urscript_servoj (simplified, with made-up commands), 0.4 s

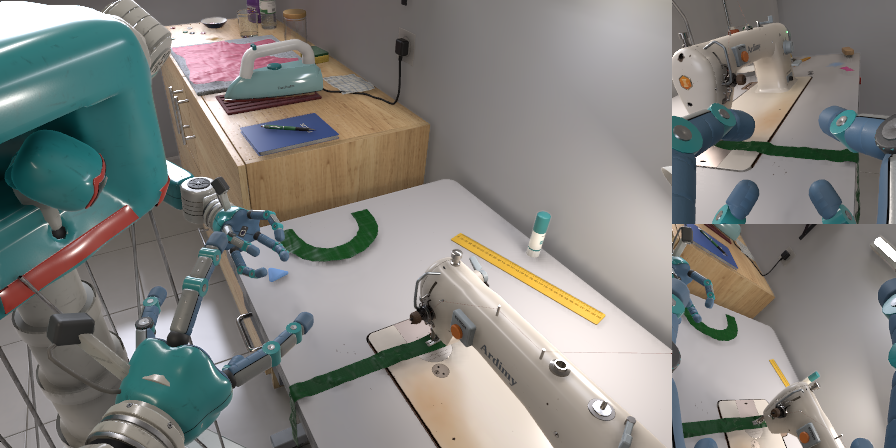R joints 37 26 -12 95 115 -78 32, 439 -78 1065, -18 98 -7, 98 19 3, 126, tips 0 -73 123, 72 0 123, 0 72 123, -72 0 123. L joints -41 15 -20 133 -83 8 -148, 301 189 885, 93 -36 -1, -28 -74 61, 53, tips 0 35 123, 31 0 123, 0 -31 123, -31 0 123. Torso joints 441. Camera 668 -322 1394, -35 73 -59, 90 43 0
right: servoj([0.6479, 0.4559, -0.2097, 1.6576, 2.0075, -1.3586, 0.5542])
right: rq_move(0)
right: set_thumb([0.000, -0.073, 0.123])
right: set_index([0.072, 0.000, 0.123])
right: set_middle([0.000, 0.072, 0.123])
right: set_ring([-0.072, 0.000, 0.123])
left: servoj([-0.7149, 0.2590, -0.3522, 2.3259, -1.4532, 0.1331, -2.5806])
left: rq_move(148)
left: set_thumb([0.000, 0.035, 0.123])
left: set_index([0.031, 0.000, 0.123])
left: set_middle([0.000, -0.031, 0.123])
left: set_ring([-0.031, 0.000, 0.123])
set_torso([0.441])

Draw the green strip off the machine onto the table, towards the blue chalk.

left: servoj([-0.5438, 0.2376, -0.7444, 2.1946, -1.3226, -0.3558, -2.7491])
left: rq_move(143)
left: set_thumb([0.000, 0.034, 0.123])
left: set_index([0.034, 0.000, 0.124])
left: set_middle([0.000, -0.034, 0.124])
left: set_ring([-0.034, 0.000, 0.124])
